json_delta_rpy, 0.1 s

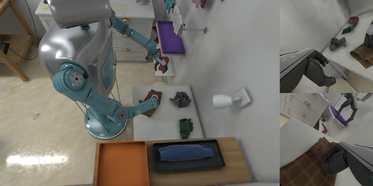R 445 24 14, 0 0 -100, 29 96 0, 12, tips 17 39 121, 21 63 123, 4 69 124. L 460 285 125, 6 -16 -99, -98 20 -9, 50, tips 15 -15 125, 21 -79 125, 4 -80 125. Base. Camera 357 -536 1079, -2 51 -86, 98 17 8

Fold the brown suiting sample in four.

{"right": {"grip": 0.19, "thumb": {"thumb_x": 0.0, "thumb_y": -1.4, "thumb_z": 0.5}}, "left": {"grip": 0.53}}
